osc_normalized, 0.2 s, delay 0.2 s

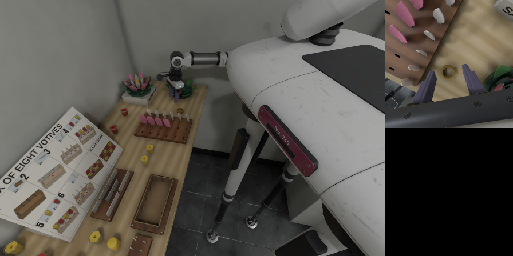R 675 264 114, -2 16 -99, 97 24 2, 51. Base. Camera -153 407 768, 65 -20 -74, -30 -95 0

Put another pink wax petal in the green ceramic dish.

[-0.268, 0.139, -0.063, -0.009, 0.007, -0.376, 0.08, 0.000, 0.000, 0.000]
